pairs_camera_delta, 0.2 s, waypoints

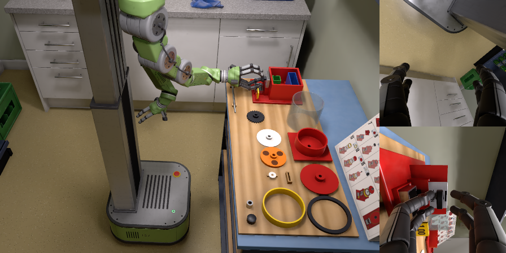R 325 -228 1653, 100 4 -5, 0 -74 -67, 30, tips 19 -23 147, 18 23 146, -18 23 147, -18 -27 147. L -214 -54 1981, -44 44 79, -82 17 -55, 126, tips 18 74 147, 18 -74 147, -18 -74 147, -18 74 147. Base. Camera 1939, 1 -71 -70

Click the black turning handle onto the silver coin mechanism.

R: position x=-23 y=-5 z=-8 rotation rx=+0.1 ry=-1.6 rz=+1.6 grip=-5 thumb thumb_x=+0 thumb_y=+4 thumb_z=-1 index index_x=+0 index_y=-3 index_z=+0 middle middle_x=+0 middle_y=-5 middle_z=-1 ring ring_x=+0 ring_y=+5 ring_z=-1 | L: position x=+0 y=+0 z=+0 | base forward=+0 left=+0 turn_left=+0.0
